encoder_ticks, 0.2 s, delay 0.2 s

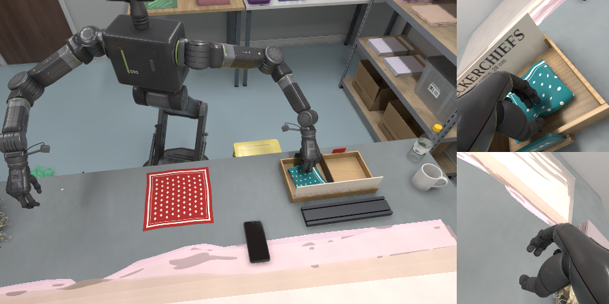R joints 64 45 -66 80 62 -54 15, 602 -254 134, 0 0 -100, 95 33 0, 40, tips 15 19 124, 24 74 126, 7 75 125, -10 40 66, -21 39 59. L joints 115 125 -134 75 112 -29 -44, 161 727 32, 5 2 -100, -94 -35 -6, 23, tips 15 -28 124, 24 -65 125, 6 -66 125, -10 -40 66, -21 -39 60. Torso joints 309. Base. Camera 997 555 1081, -62 -13 -77, -21 98 1
2777,2562,1299,2959,2753,1434,2214,40,15,19,124,24,74,126,7,75,125,-10,40,66,-21,39,59,3358,3467,529,2901,3327,1715,1544,23,15,-28,124,24,-65,125,6,-66,125,-10,-40,66,-21,-39,60,309,0,0,2048

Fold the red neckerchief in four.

2777,2562,1299,2959,2753,1434,2214,40,15,19,124,24,74,126,7,75,125,-10,40,66,-21,39,59,3363,3464,526,2896,3328,1713,1543,22,15,-28,124,24,-66,125,6,-65,125,-10,-40,66,-21,-39,60,309,0,0,2048
